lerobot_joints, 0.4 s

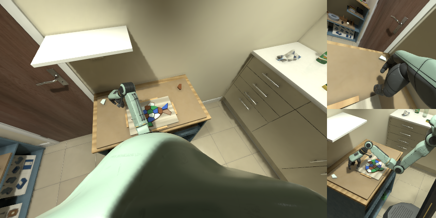R joints -14 21 99 28 -88 -36, 622 251 91, 4 7 -100, 54 84 8, 28, tips 19 23 149, 20 88 150, 7 52 89, -13 48 80. Torso joints 602. Base. Camera 98 -11 787, 52 -9 -85, -17 -99 0
{"j1.pos": -14.0, "j2.pos": 21.4, "j3.pos": 98.6, "j4.pos": 27.5, "j5.pos": -87.5, "j6.pos": -36.4, "grip.pos": 24, "thumb_x.pos": 19.3, "thumb_y.pos": 23.4, "thumb_z.pos": 148.8, "index_x.pos": 20.1, "index_y.pos": 88.4, "index_z.pos": 150.0, "middle_x.pos": 7.5, "middle_y.pos": 51.9, "middle_z.pos": 88.9, "ring_x.pos": -13.3, "ring_y.pos": 48.4, "ring_z.pos": 79.8, "t1.pos": 602.0, "forward.pos": 0.0, "left.pos": 0.0, "turn_left.pos": 0.0}

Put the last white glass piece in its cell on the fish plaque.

{"j1.pos": -20.3, "j2.pos": 34.9, "j3.pos": 76.6, "j4.pos": 26.8, "j5.pos": -82.2, "j6.pos": -41.4, "grip.pos": 24, "thumb_x.pos": 19.5, "thumb_y.pos": 23.2, "thumb_z.pos": 148.8, "index_x.pos": 19.9, "index_y.pos": 87.7, "index_z.pos": 149.9, "middle_x.pos": 7.9, "middle_y.pos": 52.4, "middle_z.pos": 88.6, "ring_x.pos": -13.3, "ring_y.pos": 48.3, "ring_z.pos": 79.9, "t1.pos": 602.0, "forward.pos": 0.0, "left.pos": 0.0, "turn_left.pos": 0.0}
